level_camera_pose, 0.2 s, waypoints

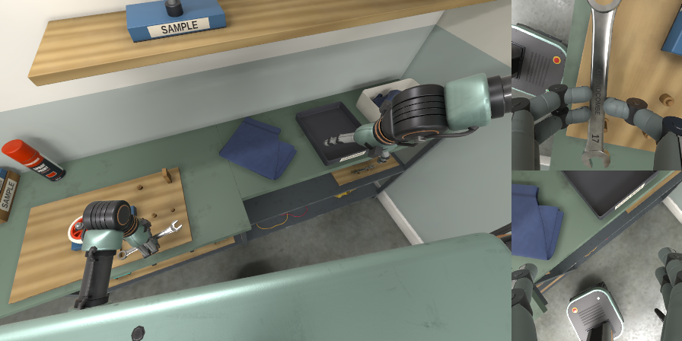R 272 447 349, 5 91 41, 96 7 -27, 126, tips 0 -75 146, 12 74 147, -12 74 147. L -340 693 166, 0 100 0, -52 0 86, 11, tips 0 15 130, 12 -13 131, -12 -13 131. Base. Camera 1574, 0 85 53, 100 0 0
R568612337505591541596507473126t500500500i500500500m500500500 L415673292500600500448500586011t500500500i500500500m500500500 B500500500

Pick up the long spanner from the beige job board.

L413666293501600500426500567000t500495498i500504498m500504498
